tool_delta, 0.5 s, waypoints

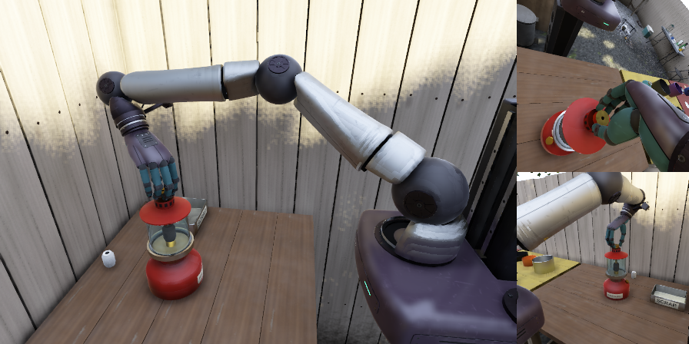R -212 361 611, 0 100 0, 73 0 -68, 23, tips 15 29 125, 23 66 126, 4 68 127, -13 60 121, -27 62 109. Base. Camera 1457, 0 46 89, 100 -1 0

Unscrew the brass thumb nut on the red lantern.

R500503500500500615517t500490500i499508499m500505499r500514500l500513500 B500500500
